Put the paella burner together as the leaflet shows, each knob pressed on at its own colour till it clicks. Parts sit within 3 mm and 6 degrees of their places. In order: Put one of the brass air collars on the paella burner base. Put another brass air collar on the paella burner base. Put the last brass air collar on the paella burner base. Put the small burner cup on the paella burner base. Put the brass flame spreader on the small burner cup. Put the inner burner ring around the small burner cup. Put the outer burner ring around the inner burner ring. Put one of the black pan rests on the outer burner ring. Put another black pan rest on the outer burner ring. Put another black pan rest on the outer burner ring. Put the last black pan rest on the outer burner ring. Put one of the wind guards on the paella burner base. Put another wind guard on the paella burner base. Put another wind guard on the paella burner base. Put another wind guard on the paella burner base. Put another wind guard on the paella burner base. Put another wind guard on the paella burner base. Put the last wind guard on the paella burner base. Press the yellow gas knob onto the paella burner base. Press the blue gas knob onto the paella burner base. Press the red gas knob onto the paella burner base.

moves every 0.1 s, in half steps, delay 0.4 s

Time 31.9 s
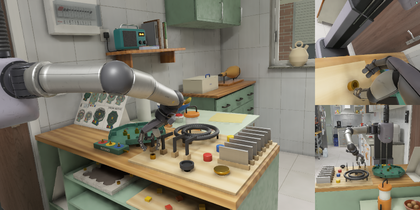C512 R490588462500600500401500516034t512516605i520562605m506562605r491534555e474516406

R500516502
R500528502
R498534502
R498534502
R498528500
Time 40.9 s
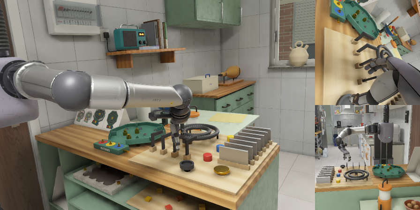C512 R514578439500600500503500600059t512503604i520575605m505575605r491534555e455519377

hold
R498500502500500500500
hold
hold
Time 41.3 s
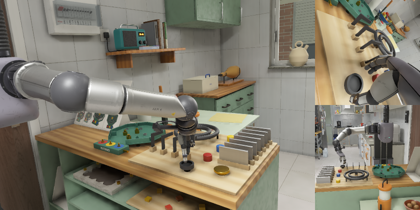C512 R519584432500600499517501599059t512503604i520575605m505575605r491534555e455519376

R500506502
R502516504502500500500
R502528504
R502536502
R500536502
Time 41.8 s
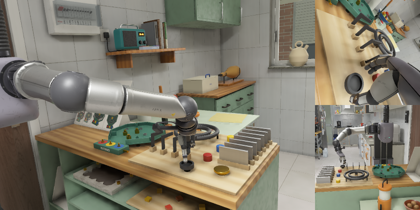C512 R519585432500600499517501599059t512503604i520575605m505575605r491534555e455519376

R500530502
R498518500
R498508502
hold
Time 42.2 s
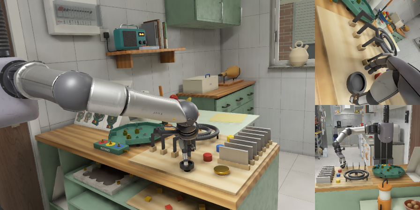C512 R519589432500600500517500599059t512503604i520575605m505575605r491534555e456519378

hold
hold
hold
hold
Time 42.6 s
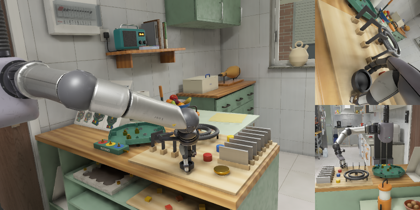C512 R519593432500600500517500599059t512503604i520575605m505575605r491534555e457519379

R500498504
hold
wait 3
Rt500507500i500495500m500495500
hold
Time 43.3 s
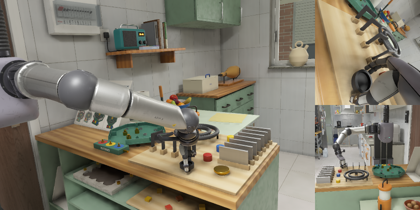C512 R519593433500600500517500599059t512503604i520575605m505575605r491534555e458519379

Ri500495500m500495500
Rt500505500i500495500m500495500
Rt500505500i500495500m500495500
R498498502i500498500m500499500
Rt502520497i500492499m500492498r500500499
Rt503535490i499484497m500485496r500500497
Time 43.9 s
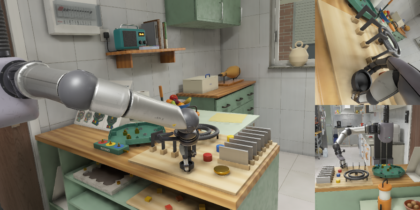C512 R520593433500600500517500599049t512509604i520570605m505570605r491534555e458519379

R498488502t504539486i498480496m500482494
R498470504t504536488i498480496m500481495
R491444515t503529491i498483497m500484496r500500498
R481414536t502522494i499487498m500488497r500500498
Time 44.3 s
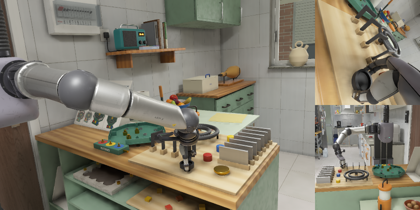C512 R519593433500600500517500599043t512512604i520568605m505567605r491534555e458519379

R466402563t502516497i499491499m500492498r500500498
R455406590t502512498i499493499m500494499r500500498
R443426613t501509499i499495500m500496500r500501498
R436448629t501507500i499496500m500497500r500501498
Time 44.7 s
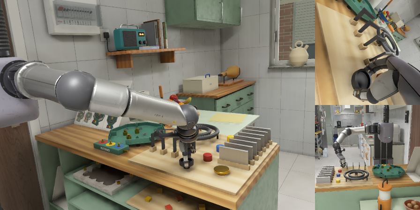C512 R519589434500600500517500599040t512514604i520567605m505566605r492534552e456519378

R431468636t500506500i499497500m500497500
R429484640m500497499r500501500
R429494640t500510499i500495500m500496499
R429498640t501512498i500494499m500495498r500501500
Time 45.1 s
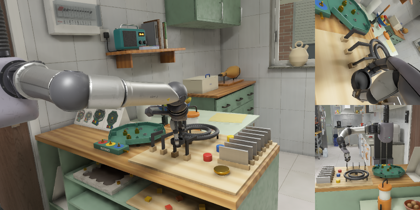C512 R513574446500600500517500599041t513513604i520567605m505566605r492534549e455518376

R429498638t501517497i499492499m500493498r500501499
R429500638t501515498e556486592
R429502638t501513498i499493499m500494499e553488603
R429506640t501512498r500500499e548492613
